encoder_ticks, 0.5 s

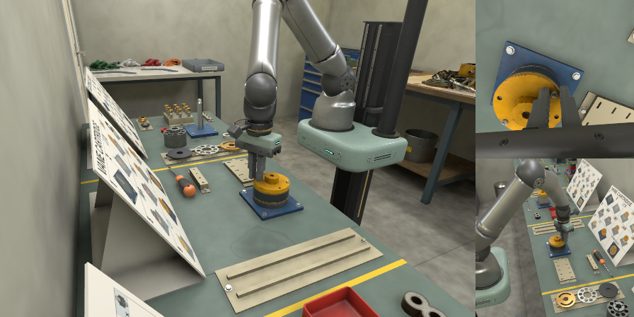R joints 10 39 44 114 -39 43 -149, 463 193 78, 0 0 -100, 44 -90 0, 13. Torso joints 515. Base. Camera 816 794 447, -40 -81 -42, -90 44 2
2160,2488,2543,3345,1602,2539,357,13,515,0,0,2048

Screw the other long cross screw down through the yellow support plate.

2150,2482,2528,3346,1617,2532,412,0,515,0,0,2048
